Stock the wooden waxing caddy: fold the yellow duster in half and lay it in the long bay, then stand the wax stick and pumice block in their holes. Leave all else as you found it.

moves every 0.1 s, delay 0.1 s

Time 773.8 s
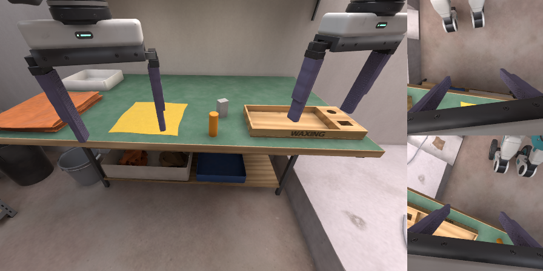C537 R564542327500600500403500476128e610488269 L463544313500600500403500476128e411489261 E486537

hold
R500498500 L500498500
R500492500e500492500 L500492500e500492500
R500483500e500483500 L500483500e500483500
R500477500e499478500 L500477500e500478500
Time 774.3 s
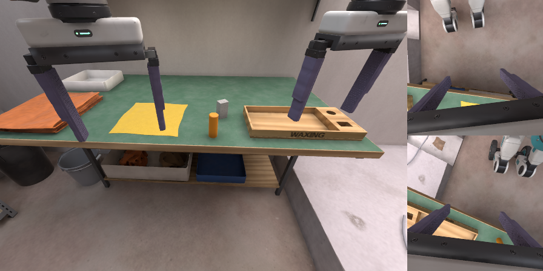C537 R564542327500600500403500476128e610489269 L463544313500600500403500476128e411490260 E486537

R500475500e499477500 L500475500e501478500
R500476500e499478500 L500476500e501478500
R500478500e499479500 L500478500e501479500
R500480500e500480500 L500480500e500480500
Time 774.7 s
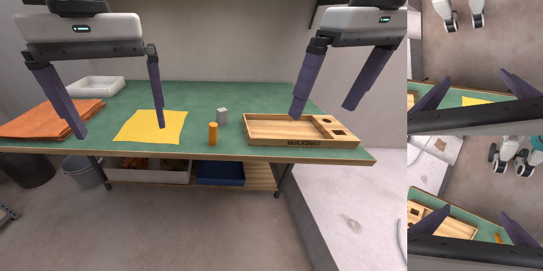C537 R564540327500600500403500476128e610489269 L463542313500600500403500476128e411490260 E486537

R500480500e500480500 L500480500e500480500
R500481500e500480500 L500480500e500480500
R500482500e501481500 L500482500e500480500
R500486500e502482501 L500486500e498481501
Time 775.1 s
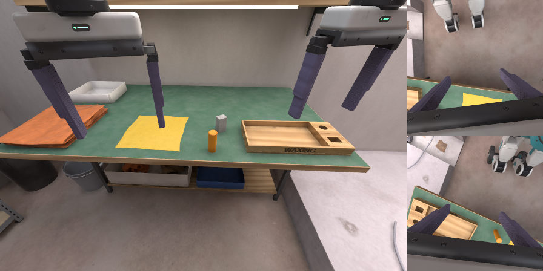C537 R564540327500600500403500476128e610488269 L463542313500600500403500476128e412490260 E486537

R500493500e502489501 Le498489501
R500499500 L500499500
hold
hold
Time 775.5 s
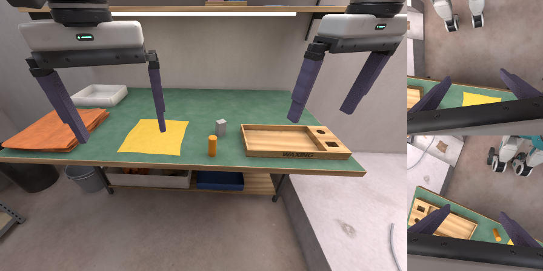C537 R564543327500600500403500476128e611488270 L463545313500600500403500476128e411489261 E486537

hold
hold
R501500500
R504500500500502500500
R508500499500505501500
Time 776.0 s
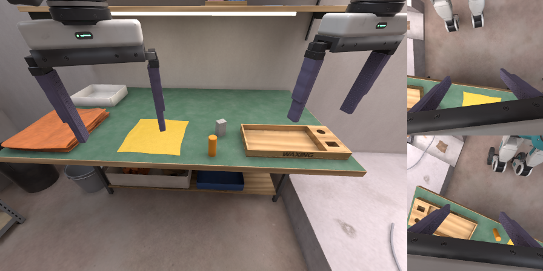C537 R564542327500600500403500476128e611488269 L463544313500600500403500476128e411489261 E486537

R512501499501507501500
R516503498501508501500e509504489
R519504496500510501500e510504487
R522505495500513502500e513507486
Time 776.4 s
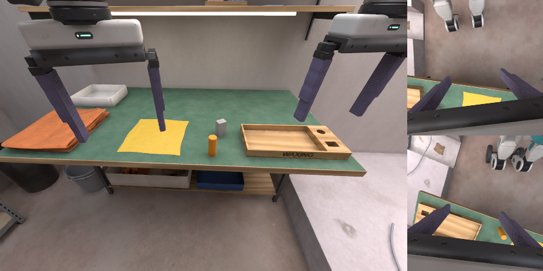C537 R569543326499600501401499485128e614490266 L463544313500600500403500476128e411489261 E486537

R524507495500515503500e516511485
R525510494499516504500e517514485
R524513492498516504500e517517485
R522516490498517504500e517520485
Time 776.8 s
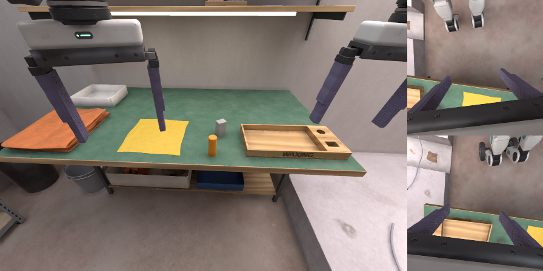C537 R579546324494600501400494507128e621495260 L463544313500600500403500476128e411489261 E486537

R519519490497517505500e517523486
R515522490496517506500e517526488
R511525490495517506500e516529490
R505526491495517507500e514532494
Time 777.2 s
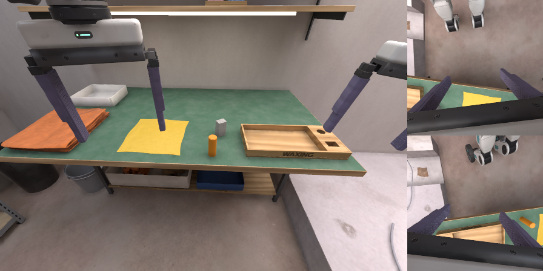C537 R587554319486599500407486533128e629505254 L463544313500600500403500476128e411489261 E486537

R499526493494518507500e511532498
R494525496492518506500e509534503
R489524498492518506500e506536509 L500500500
R484522500491518505500e503534513
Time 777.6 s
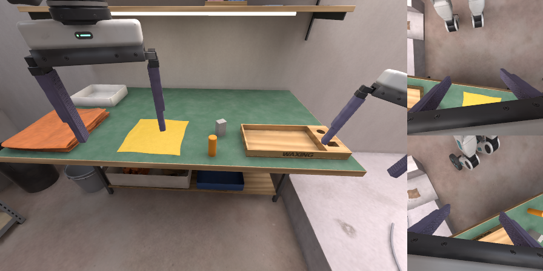C537 R587566317474597497421481558128e634520253 L463544313500600500403500476128e411489261 E486537

R478520501491516504500e500531518
R474518502491514503500
R471514504492513501500e493527526 Le500500500
R469511504492511499500e491523530
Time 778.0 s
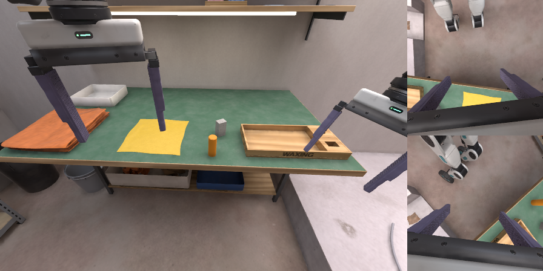C537 R578574317467594492439485578128e634534259 L463544313500600500403500476128e411489261 E486537

R466507505494510497500e488516531
R467506504495509495500e486511530
R469503504496508494500e485505529
R471500504497508494500e483499529
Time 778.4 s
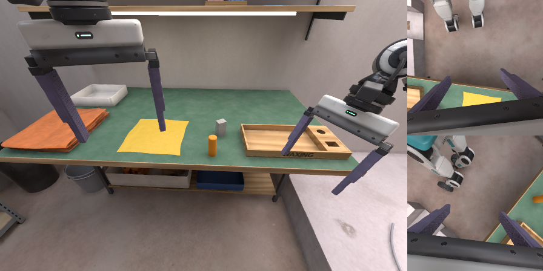C537 R564578319469594487452496587128e629542273 L463544313500600500403500476128e411489261 E486537

R473498504499507493500e483495527
R476497504501507492500e482493525
R480496504502507491500e483489523
R483495503502506491500e484488521
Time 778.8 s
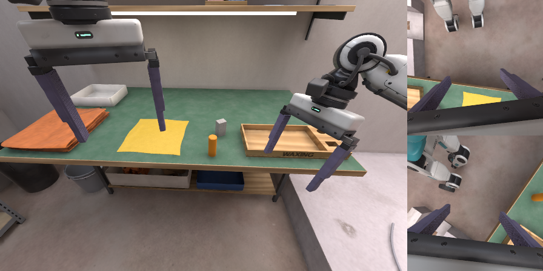C537 R552578321479597488462503592128e621541285 L463544313500600500403500476128e411489261 E486537

R485494503503506492500e484488516
R488494503504506493500e485486514
R491495503504505493500e488487511
R493495503504505494500e489487509
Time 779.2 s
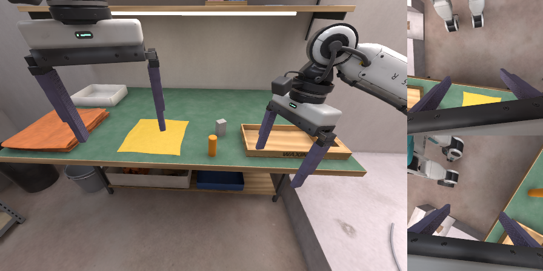C537 R546576322491599493471504596128e614535293 L463544313500600500403500476128e411489261 E486537

R494496503504504495500e491489507
R496497502503503496500e493491505
R497497501502502497500
R498498501501501499500
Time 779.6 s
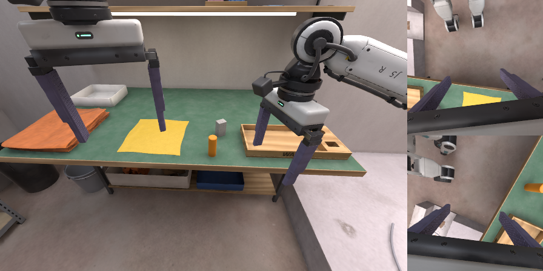C537 R543574323499600499478501597128e610530296 L463544313500600500403500476128e411489261 E486537

hold
hold
hold
B502500499
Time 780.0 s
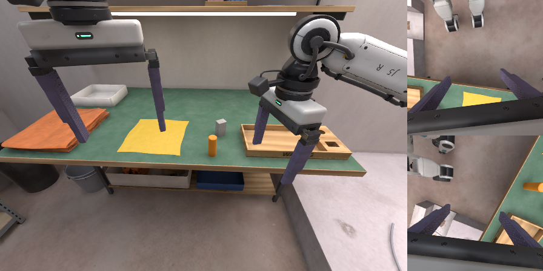C537 R543573324500600500479500598128e609529297 L463544313500600500403500476128e411489261 E486537

B508500496
B518500492
B529500488
B538499484
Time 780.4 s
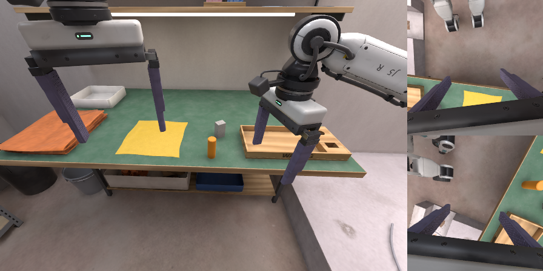C536 R543573324500600500479500598128e609530297 L463544313500600500403500476128e411489261 E486537

B546499481
B553499478
B559499475
B563498473
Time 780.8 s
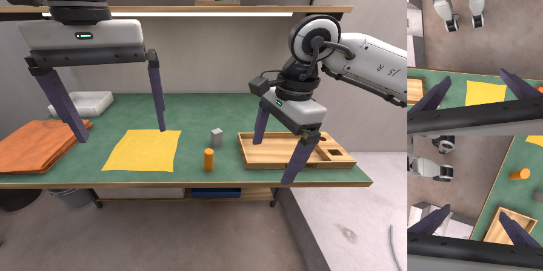C537 R543573324500600500479500598128e609529297 L463544313500600500403500476128e411489261 E486537

R501500500 L501500501 B566498472
B568498471
B568498471
B566498472
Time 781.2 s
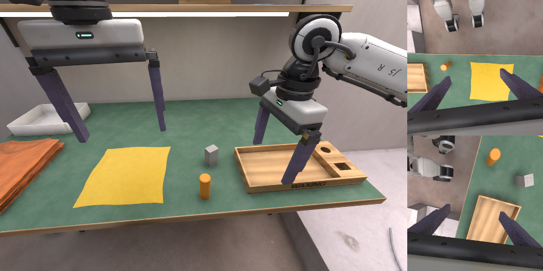C537 R543573324500600500479500598128e609529297 L463544313500600500403500476128e411489261 E486537

B562499473
B557499475
L500500499 B552499478
B545499481
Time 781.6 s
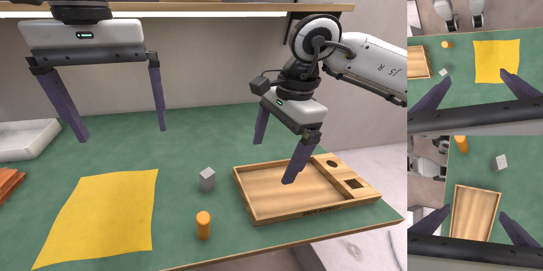C537 R543573324500600500479500598128e609529297 L463544313500600500403500476128e411489261 E486537

R500500500 B536499484
B527500488
L500499498 B517500493
B507500497
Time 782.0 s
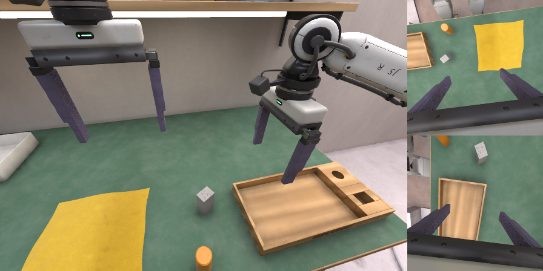C537 R543573324500600500479500598128e609529297 L463544313500600500403500476128e411489260 E486537

hold
hold
hold
hold
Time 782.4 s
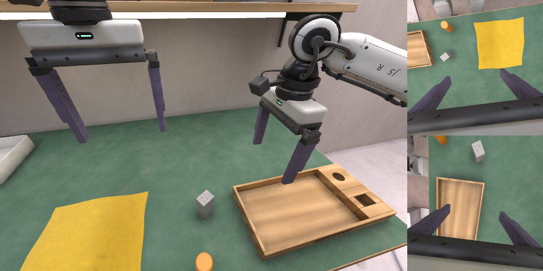C537 R543573324500600500478500598128e609529297 L463544313500600500403500476128e411489261 E486537

hold
R500500500
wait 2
E506506
E525526
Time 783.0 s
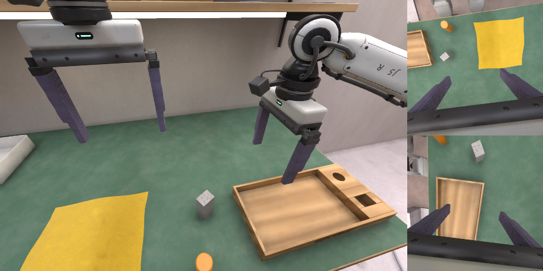C537 R543573324500600500479500598128e609529297 L463544313500600500403500476128e411489261 E486537

E548548
E559559
E548548
hold
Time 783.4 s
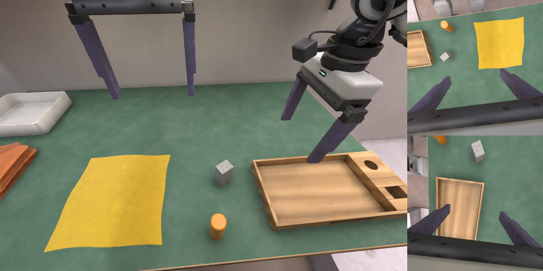C547 R560570316500600500497500600128e620525277 L480540321500600500400500495128e419485279 E496548

hold
hold
hold
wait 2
R486501499500500501493 L489507498500492499492
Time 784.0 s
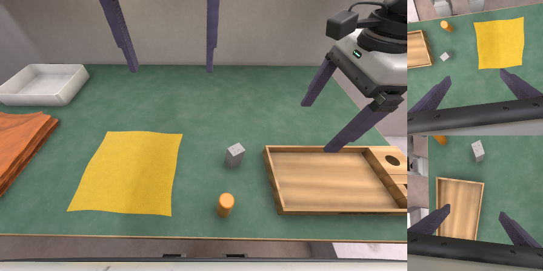C551 R566568313500600500504500600128e623524270 L486539323500600500400500501128e422484286 E500552

R471503498500500501482 L476514495500484498479
R457504497500500501500 L464520493499477498500
R450505497500500502481 L458523492499473497466
R447505497500500503500 L456525492499471497500e456509479
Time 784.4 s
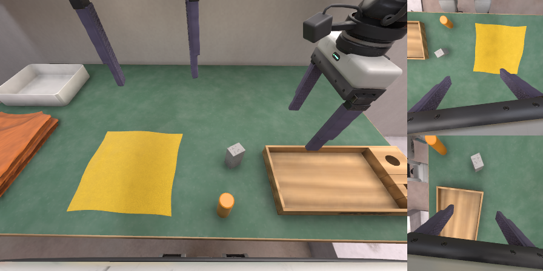C551 R555569313499600500504500600110e618524277 L477544321502600500402502480128e412486283 E500552

R446505496500501503489 L456525491498471497460e459510477
R446505496500501503500 L456525491498471498475e461514477
R446505497501500503489 L456526491498471498480e462517476
R445505497501500503500 L456526491497470497500e464520474
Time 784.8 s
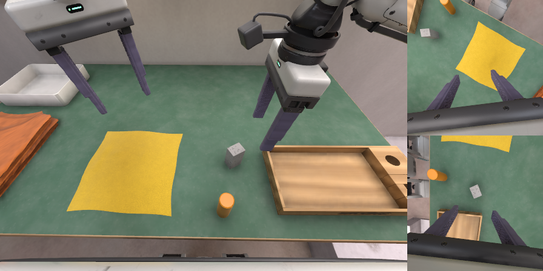C551 R531571311495600500505500600088e604523289 L457555318506600500420505440082e393491273 E500552

R445505496500500504489 L455525492497470497487e466523473
R446505496 L455525492496471498500e469524472
R446505497501500503489 L457526491496472498490e472528473
R446505497501500503500 L460529492496474498500e474535476
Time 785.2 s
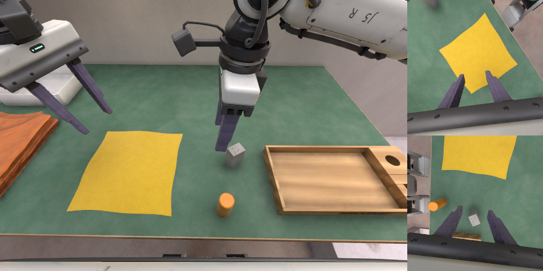C551 R507574310491600500505501600066e586522298 L438567314511599500455505411055e377501262 E500552

R447506497500500504490 L464532493497477498495e479536478
R450510497500500504500 L472535495497482499500
R455515497501501503496 L481537496498488500500
R464523498 L490538498499493500500
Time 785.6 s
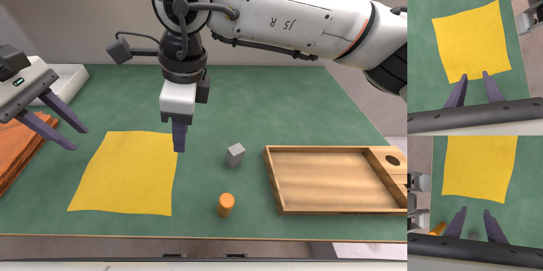C551 R484577309488599500505501600045e567523303 L423581311515599499488501401040e368515252 E500552

R475531499501500502500 L496538500e497515500
R487535500 L500533501e498514502
R496536500 L501527500
R500532500 L500515500
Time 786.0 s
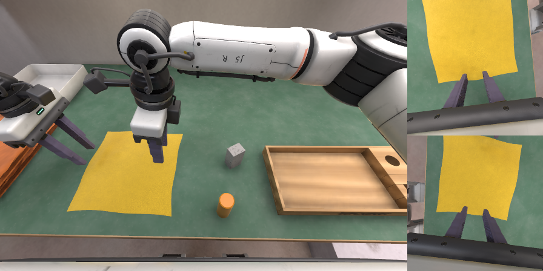C551 R473589308486599501506500600041e557529303 L420597311515599499495500400040e366522251 E500552

R501526500 L500505500
R501515500
hold
R500500501
